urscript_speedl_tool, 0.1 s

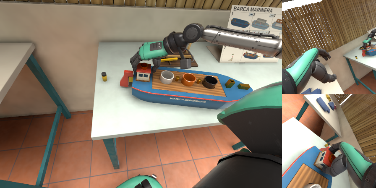R 38 344 409, -13 97 22, -99 -14 3, 45, tips 15 15 124, 24 74 125, 6 74 125, -10 42 56, -22 42 51. L -507 117 -39, 34 74 58, -3 62 -78, 61, tips 15 -9 124, 23 -84 125, 7 -84 125, -10 -40 66, -21 -39 59. Base. Head -32 43. Camera 461, 6 77 63, 100 -8 0

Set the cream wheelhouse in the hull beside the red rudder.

speedl(in_tool([0.000, 0.000, 0.000, 0.00, 0.00, 0.00]), a=5) # right
rq_move(131) # right
set_thumb([-0.001, -0.015, 0.001]) # right
set_index([-0.001, 0.014, -0.004]) # right
set_middle([0.000, 0.018, 0.000]) # right
set_ring([0.000, 0.000, 0.000]) # right
set_little([0.000, 0.000, 0.000]) # right
speedl(in_tool([0.000, 0.000, 0.000, 0.00, 0.00, 0.00]), a=5) # left
rq_move(94) # left
set_thumb([0.000, 0.000, 0.000]) # left
set_index([0.000, 0.000, 0.000]) # left
set_middle([0.000, 0.000, 0.000]) # left
set_ring([0.000, 0.000, 0.000]) # left
set_little([0.000, 0.000, 0.000]) # left
set_base([0.000, 0.000, 0.00])
set_head([0.00, 0.00])
